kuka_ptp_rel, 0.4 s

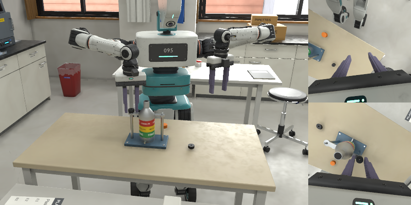R joints 117 42 -111 101 -71 84 50, 459 -202 160, 0 0 -100, 8 -100 0, 35. L joints 125 55 -105 124 114 -92 91, 349 220 203, 0 0 -100, -42 91 0, 69. Torso joints 315. Base. Camera 1684 -201 693, -92 8 -38, 8 100 0

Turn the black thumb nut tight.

R: PTP_REL {A1 -2.89, A2 0.85, A3 4.15, A4 0.16, A5 -1.97, A6 2.23, A7 -46.78}
L: PTP_REL {A1 0.08, A2 -0.01, A3 0.06, A4 -0.05, A5 0.10, A6 -0.09, A7 -0.01}
